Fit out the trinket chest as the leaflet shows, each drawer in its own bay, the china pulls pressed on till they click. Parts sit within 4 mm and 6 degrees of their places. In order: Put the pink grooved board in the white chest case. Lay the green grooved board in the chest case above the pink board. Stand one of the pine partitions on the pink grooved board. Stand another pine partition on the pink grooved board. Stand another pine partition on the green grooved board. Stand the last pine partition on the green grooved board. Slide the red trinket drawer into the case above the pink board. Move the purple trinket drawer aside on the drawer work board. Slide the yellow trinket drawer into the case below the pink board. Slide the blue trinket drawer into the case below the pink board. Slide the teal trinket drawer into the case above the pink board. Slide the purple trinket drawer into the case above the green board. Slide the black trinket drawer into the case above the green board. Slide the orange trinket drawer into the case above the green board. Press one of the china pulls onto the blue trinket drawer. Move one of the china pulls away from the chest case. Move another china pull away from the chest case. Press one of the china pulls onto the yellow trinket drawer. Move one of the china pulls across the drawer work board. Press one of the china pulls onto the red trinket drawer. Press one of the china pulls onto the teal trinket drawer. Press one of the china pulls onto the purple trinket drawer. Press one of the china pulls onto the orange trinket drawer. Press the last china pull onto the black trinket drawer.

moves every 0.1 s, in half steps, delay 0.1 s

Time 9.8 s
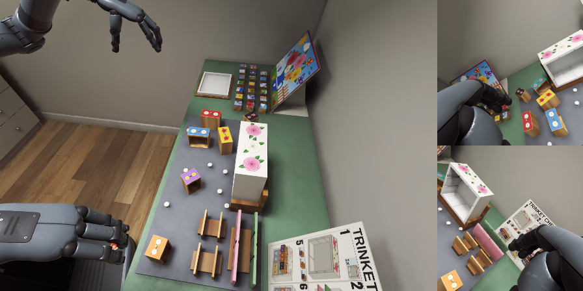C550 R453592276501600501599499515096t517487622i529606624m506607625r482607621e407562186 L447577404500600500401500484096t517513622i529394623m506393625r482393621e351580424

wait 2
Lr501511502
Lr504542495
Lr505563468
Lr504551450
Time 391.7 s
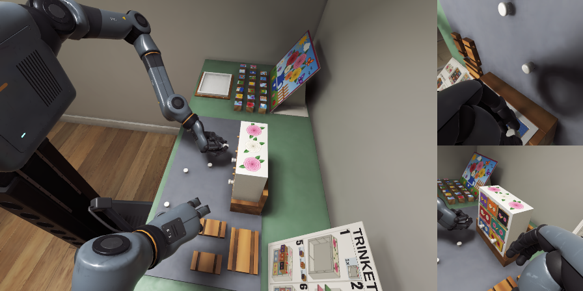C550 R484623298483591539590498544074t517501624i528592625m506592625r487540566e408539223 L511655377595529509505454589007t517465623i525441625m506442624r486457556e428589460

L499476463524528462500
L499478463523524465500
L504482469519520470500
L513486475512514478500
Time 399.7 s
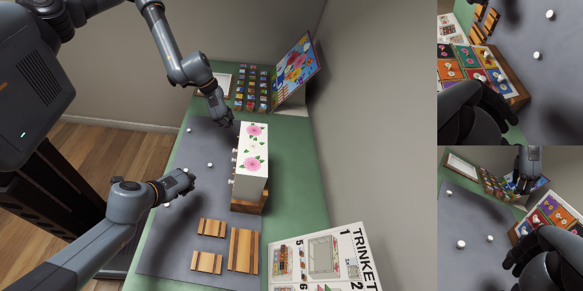C550 R476655330511599513567483572029t517524623i526570624m506570624r487540567e440560237 L515639399544580540480465592025t517474623i525433625m506433624r487460566e437552461

R451534493484490512500e523490521 L502490503470460528500e506478494
R455528492488492512500e519490519 L500486507469462526500e497482499
R464522492492494510500 L493486511467462527500
R481512495494496506500 L490480518466464528500
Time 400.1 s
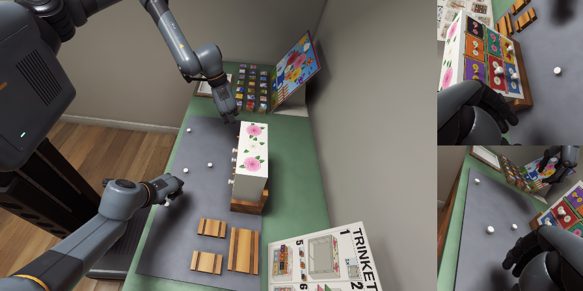C550 R466662329503600503563496577029t517524623i526570624m506570624r487540567e443558240 L514638400515594529459479589025t517474623i525433625m506433624r487460566e436548461

L485478526464466529500
R498500501 L479474534463468528500
L473470540461470529500
L468464550461472529500
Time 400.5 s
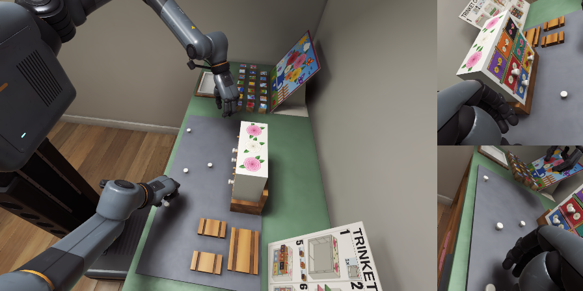C550 R465663328501600501562499578029t517524623i526570624m506570624r487540567e444558241 L510632405490600503440492580025t517474623i525433625m506433624r487460566e429546464

R500498500 L465464557460474527500
L467466553465480524500
L474472542474488519500
L486484523486494511500
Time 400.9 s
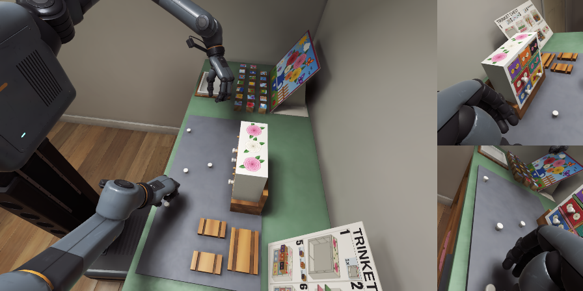C550 R465663328501600501562499578029t517524623i526570624m506570624r487540567e444558241 L502625416475593473428500569025t517474623i525433625m506433624r487460566e420545468

hold
hold
L499502498
hold
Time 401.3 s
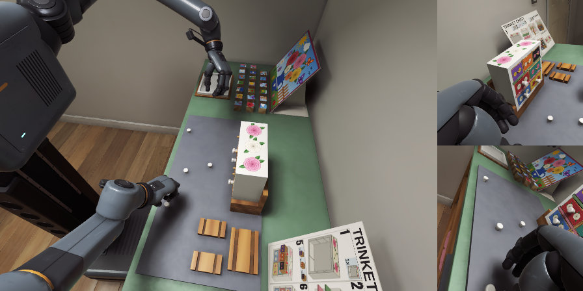C550 R465663328501600501562499578029t517524623i526570624m506570624r487540567e444558241 L501623418472591469427501568025t517474623i525433625m506433624r487460566e420545468

L498500501
L498500501
hold
hold
R498518501
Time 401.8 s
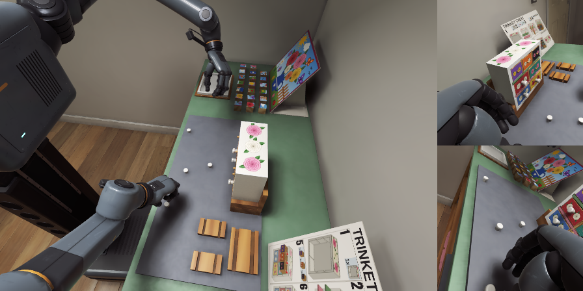C550 R465663328501600501562499578029t517524623i526570624m506570624r487540567e444558241 L501623418472591469427500568025t517474623i525433625m506433624r487460566e420545468

R498534501
R497544499
R497546499498498501500
R498536501
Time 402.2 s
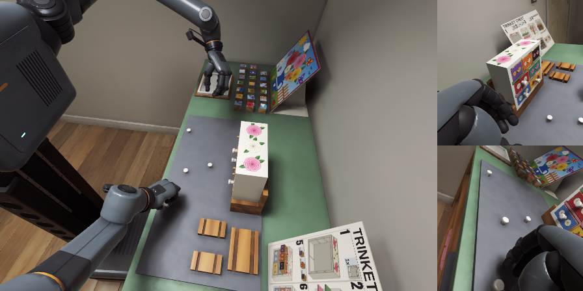C550 R464672328501600500562499579029t517524623i526570624m506570624r487540567e445566242 L501623418472591469427500568025t517474623i525433625m506433624r487460566e420545468

R500524500
R499514498 L498500501
hold
hold
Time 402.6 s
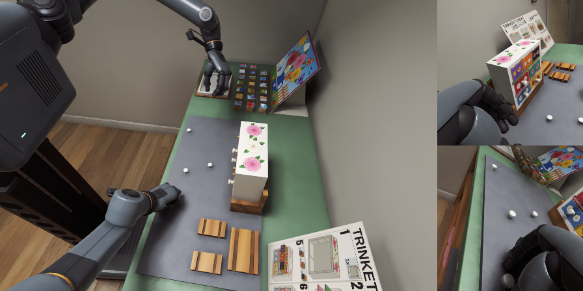C550 R464675328501600500562500579029t517524623i526570624m506570624r487540567e444569242 L501623418472591469427500568025t517474623i525433625m506433624r487460566e419545468

hold
Rt500503500i500498500m500498500
Rt500505500i500496500m500496500
Ri500496500m500496500
Rt500504500i500496500m500496500
Rt500504500i500496500m500496500
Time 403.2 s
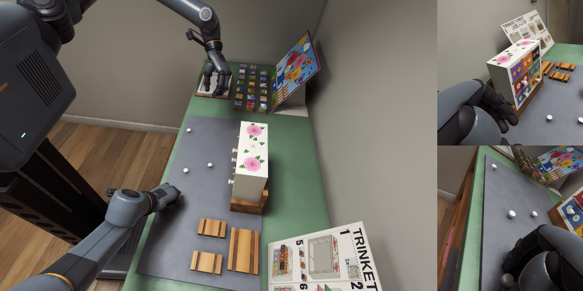C550 R464675328501600500562500579021t517529623i525566624m506566624r487540567e444569242 L501623418472591469427500568025t517474623i525433625m506433624r487460566e419545468

Ri500496500m500496500
Rt500504500i500495500m500496500
Rt500504500i500495500m500496500
Rt500499500i500499500m500496500
